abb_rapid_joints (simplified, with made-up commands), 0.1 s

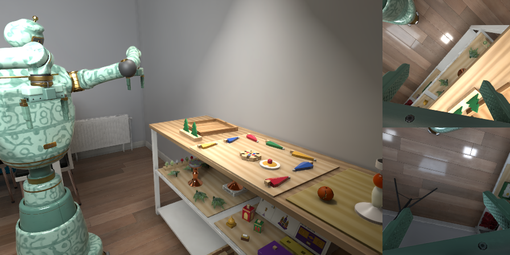R joints 116 33 -95 100 -109 114 -151, 451 -134 1172, 0 0 -100, 0 100 0, 110. L joints 107 17 66 111 24 131 0, 166 581 1199, 0 0 -100, 0 100 0, 110. Torso joints 377. Base. Camera 1270 -537 1372, -50 82 -28, 85 52 0
T_ROB_R: MoveAbsJ [116.5,32.9,-95.4,99.9,-109.0,114.1,-151.0], v10, fine, tool0;
T_ROB_R: g_MoveTo 110.0;
T_ROB_L: MoveAbsJ [107.3,16.9,66.4,111.4,24.0,130.7,-0.5], v10, fine, tool0;
T_ROB_L: g_MoveTo 110.0;
Set_torso [377.0];
Set_base [0.0,0.0,0.0];

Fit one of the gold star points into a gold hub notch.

T_ROB_L: MoveAbsJ [107.3,16.9,66.3,111.4,24.0,130.7,-0.5], v30, fine, tool0;
Set_base [8.4,-5.8,1.4];
